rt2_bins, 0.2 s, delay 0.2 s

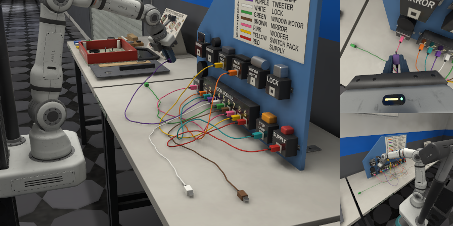R 580 167 201, 45 25 -86, 47 -88 -1, 17. Base. Camera 36 -1516 604, 29 90 -34, 95 -31 -1

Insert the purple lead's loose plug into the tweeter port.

0 142 98 139 129 129 99 255 128 128 128
